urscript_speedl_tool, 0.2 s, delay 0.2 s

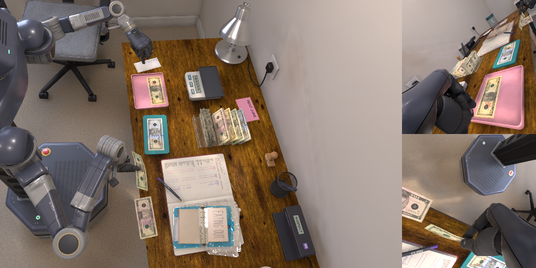R -73 1223 490, 71 69 15, -70 71 5, 0, tips 15 39 126, 17 49 125, 7 44 69, -10 41 62, -22 40 56. L -83 1220 1009, 29 91 -31, -63 42 65, 0, tips 21 -44 80, 18 -47 124, 6 -43 75, -10 -41 66, -22 -39 60. Base. Camera 1317, 13 87 47, 99 -14 0

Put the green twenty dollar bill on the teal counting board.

speedl(in_tool([-0.043, -0.009, 0.016, 0.00, 0.00, 0.00]), a=5) # right
rq_move(255) # right
set_thumb([0.000, 0.000, 0.000]) # right
set_index([0.000, 0.000, 0.000]) # right
set_middle([0.000, 0.000, 0.000]) # right
set_ring([0.000, 0.000, 0.000]) # right
set_little([0.000, 0.000, 0.000]) # right
speedl(in_tool([0.000, 0.000, 0.000, 0.00, 0.00, 0.00]), a=5) # left
rq_move(255) # left
set_thumb([0.000, 0.000, 0.000]) # left
set_index([0.000, 0.000, 0.000]) # left
set_middle([0.000, 0.000, 0.000]) # left
set_ring([0.000, 0.000, 0.000]) # left
set_little([0.000, 0.000, 0.000]) # left
set_base([0.000, 0.000, 0.00])
